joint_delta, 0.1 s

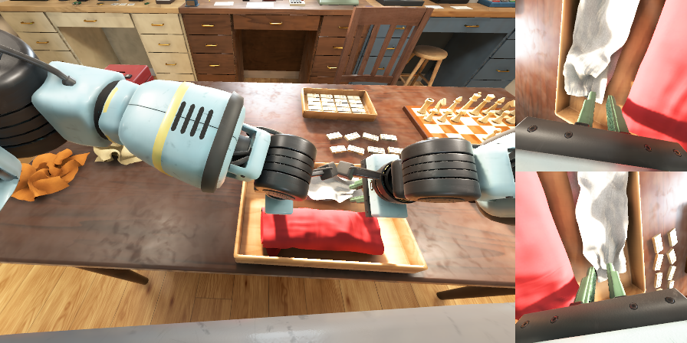R joints 129 61 -103 139 60 -80 -3, 446 -245 41, 41 -3 -91, 91 -9 41, 20. L joints 135 4 -106 109 71 -76 14, 463 -58 40, 41 -5 -91, -91 9 -41, 20. Torso joints 292. Base. Head -3 52. Camera 224 -4 425, 61 -3 -79, -5 -100 0

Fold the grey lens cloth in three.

R524493523466605489454500 L503507531466578490438500
